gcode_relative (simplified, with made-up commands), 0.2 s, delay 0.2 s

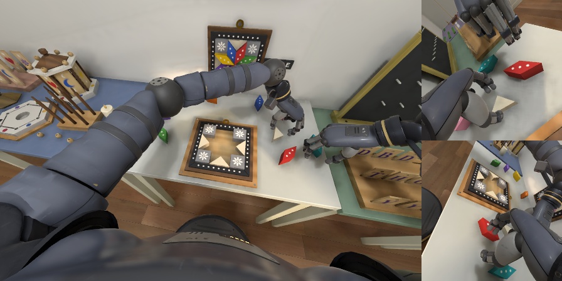R 375 -281 97, 0 0 -100, 32 95 0, 41, tips 15 19 124, 24 75 125, 6 74 126, -10 40 66, -21 39 59. L 507 -207 54, 0 0 -100, 22 98 0, 46, tips 15 -16 124, 24 -77 125, 7 -77 125, -10 -40 66, -21 -39 60. Base. Camera 121 8 491, 56 8 -83, 14 -99 0

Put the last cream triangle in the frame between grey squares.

T2 G91 G1 X0.2 Y0.2 Z-0.3 A0.0 B0.0 C0.0 S46.3
